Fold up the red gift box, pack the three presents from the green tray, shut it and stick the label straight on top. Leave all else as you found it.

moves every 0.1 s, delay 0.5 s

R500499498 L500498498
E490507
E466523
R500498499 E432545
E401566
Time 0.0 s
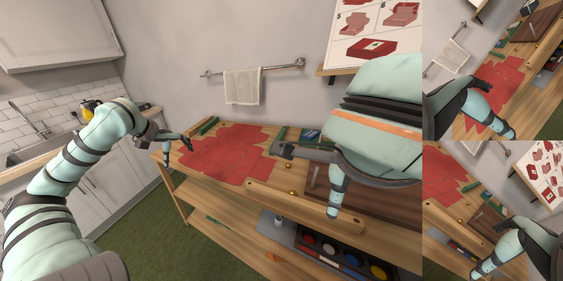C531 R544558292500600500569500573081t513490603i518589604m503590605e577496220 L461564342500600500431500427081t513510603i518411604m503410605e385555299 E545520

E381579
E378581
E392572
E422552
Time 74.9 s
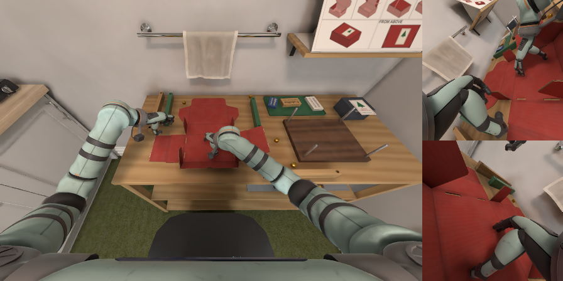C555 R499643342499600502446498584081t514492603i518589604m504593605e571610279 L450614346511599512433517428027t513488591i513434592m505463562e400604267 E500550

Rm500495502 L480539499499500501500e506509489
Rm500494502 L488533499498500502500
L497525500498500503500
Rm500493502 L502518500498500503500
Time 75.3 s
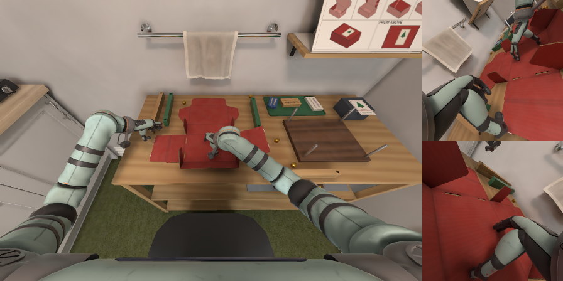C555 R499643342499600502446498584081t513492603i518589604m503593604e571610279 L436626345511599511432515428027t513488591i513434592m505463562e397606259 E500550

L504512500498500503500
Rm500492502 L504506500
L504503500
Rm500491502 L506503500
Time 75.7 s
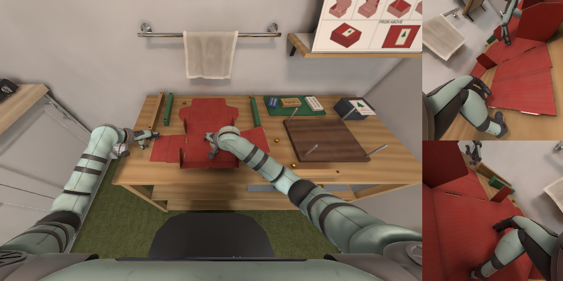C555 R499643342499600502446498584081t513491603i518589604m503592605e571610279 L429641345509599508432513428027t513488591i513434592m505463562e399609255 E500550

L508503501t501500500
Rm501490502 L509502501500500499500t502500500
L509501500501500498500
Rm501489502 L507499499503500496500
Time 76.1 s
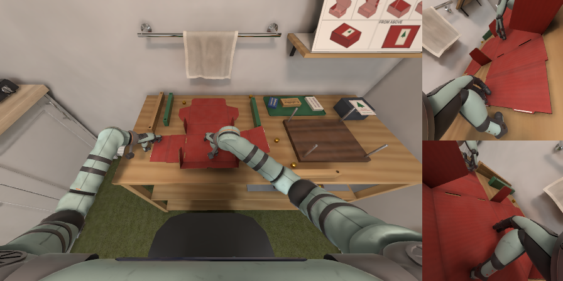C555 R499643343499600502446498584081t513491603i518589604m503592605e571610279 L430646345506600507432509428027t512488590i513434592m505463562e401610256 E500550

L505497499505500494500t504500500
Rm501488502 L505494500505500495500
Rm501488503 L505491500t507499500
L506486500
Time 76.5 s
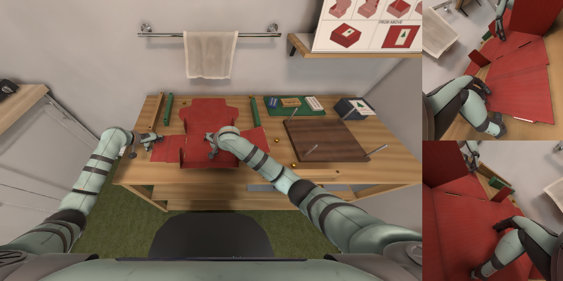C555 R499643343499600502446498584081t513491602i518589604m503592605e571610279 L432646345506600507432509428027t511488590i513434592m505463562e402611256 E500550

L507482500t508497499
Rm501488503 L509476500e498497504
Rm501487502 L512473500
L515471500t508497499
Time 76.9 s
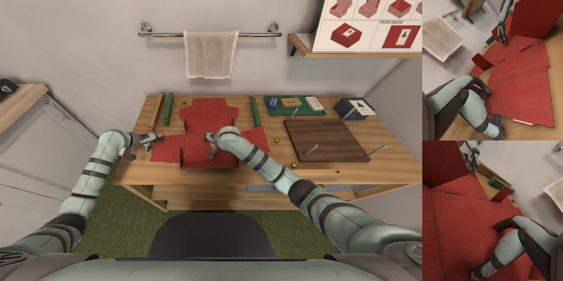C555 R499643342499600502446498584081t513490602i518589604m503591604e572610279 L433644345512599512432517429028t510490591i513434592m505463562e403612253 E500550

L517470500
L519470500t503499500
Rm501486502 L520471500t497501500
L523474500t495501501e504496515
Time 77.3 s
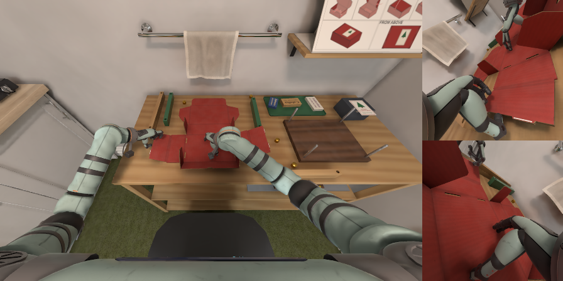C555 R500643343499600503446497584081t513490602i518589604m503591605e572611279 L435636345512598513432518429027t511488591i513434592m505463562e401610254 E500550

L525477500t496501500e507497516
Rm501485502 L526481501e508497516
L525485501e509498514
L516492500
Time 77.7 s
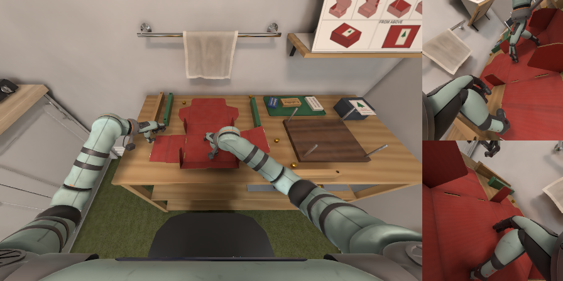C555 R499643342499600503446497584081t514490602i518589604m504591605e571610279 L442624345512598513432518428025t518486590i513434592m505463562e399608258 E500550

L506497499500500500500
Rm500485502
L500499500
hold
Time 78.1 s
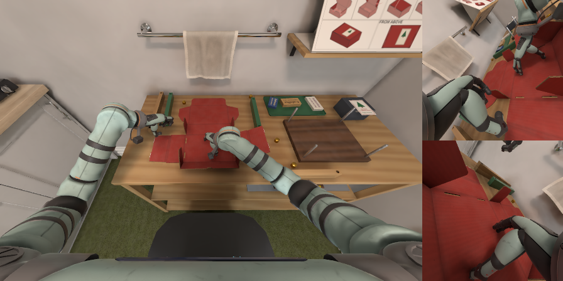C555 R499643342499600503446497584081t514490602i518589604m504591605e571611279 L452615345512598513432518428026t514487590i513434592m505463562e401606265 E500550

hold
hold
Rm501490502 L501499500
hold
Rm501491502
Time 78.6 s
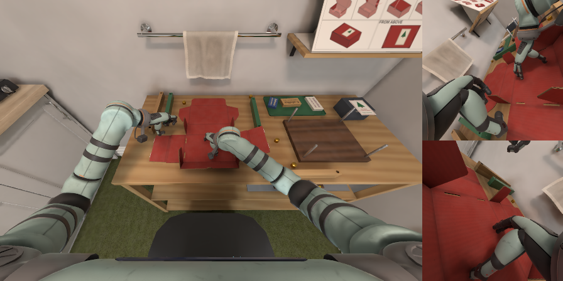C555 R499643343499600503446497584081t514491602i518589604m503587605e571611279 L455614345512598513433518428026t514487590i513434592m505463562e402606267 E500550

Rm501492502
hold
Rm501493502
Rt503503500 L494502500500501500500
Rm502494502 L477512499499504501500
L461523498499508501500
Rm501494502 L456528498499509501500e487499483
Rm501495502 L458530498499510501500e492500487
L464534498499511502500e496501493
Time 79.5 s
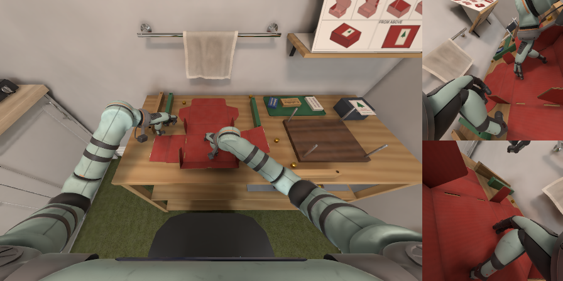C555 R499643343499600503446497584081t514491603i518589604m503587605e571611279 L455614346512598513432518429026t514487590i513434592m505463562e402606267 E500550

L472539498498510503500e501503497
Rm502496502 L484545499497507504500
L495541500497504505500
Rm502497502 L503523500
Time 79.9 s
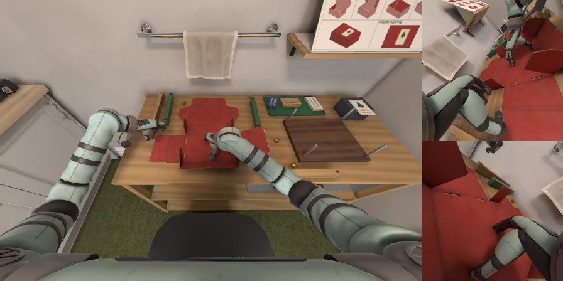C555 R499643343499600503447496584081t514491602i518589604m503588606e571611279 L439624345512599510424516437026t514487590i513434592m505463562e397605261 E500550

L507507501
Rt502503501m501498501 L507501501
L508501500
L509501501
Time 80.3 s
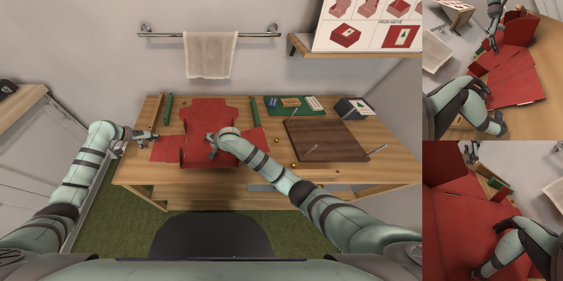C555 R499642343499600503447496584081t514491602i518589604m503588606e572611279 L429642343510599505416511447026t514487590i513434592m505463562e398606259 E500550

Rm502498501 L508500501
Rm502499501 L505500501t501501501i499499500
hold
Rm502500501 L502501500
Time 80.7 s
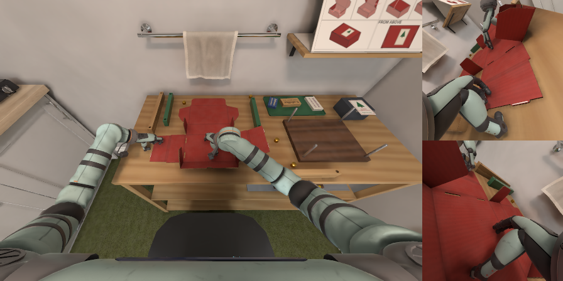C555 R499642343499600503447496585081t514492602i518589604m503588606e571611279 L431646344507600504415509447026t513487590i513434592m505463562e400608260 E500550

hold
hold
Rm502500501 L498500501502500496500
L495499501504500493500
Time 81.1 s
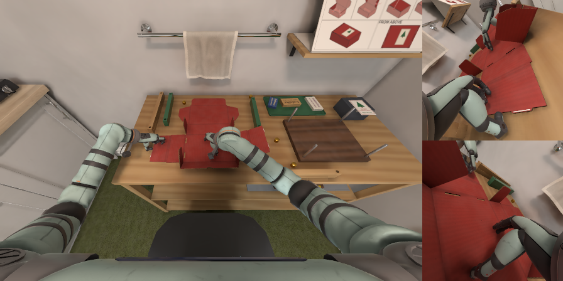C555 R499642343499600503447497585081t514492603i518589604m503588605e571611279 L433646344507600504415508447027t513488591i513433592m505463562e401608261 E500550

Rm502501501 L495499501504500494500
L498500500503500496500
L501500500501500497500
Rm501501501 L504501501
Rm501502501 L506501501
L507500501
